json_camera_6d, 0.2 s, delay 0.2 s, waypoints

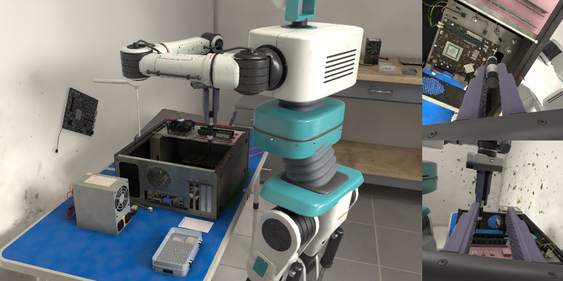R 117 -243 1630, -49 32 -81, -87 -19 45, 42. L -2 -70 1405, -1 93 38, 96 -9 26, 17. Base. Camera 739, 1 -93 -38
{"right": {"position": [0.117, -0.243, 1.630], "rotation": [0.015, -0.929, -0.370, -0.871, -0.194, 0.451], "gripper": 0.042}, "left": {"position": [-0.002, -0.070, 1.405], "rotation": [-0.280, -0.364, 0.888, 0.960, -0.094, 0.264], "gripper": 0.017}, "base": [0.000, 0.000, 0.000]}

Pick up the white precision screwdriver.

{"right": {"position": [0.117, -0.243, 1.630], "rotation": [0.014, -0.926, -0.376, -0.870, -0.197, 0.452], "gripper": 0.042}, "left": {"position": [-0.002, 0.027, 1.442], "rotation": [0.003, -0.371, 0.929, 1.000, 0.011, 0.001], "gripper": 0.000}, "base": [0.000, 0.000, 0.000]}
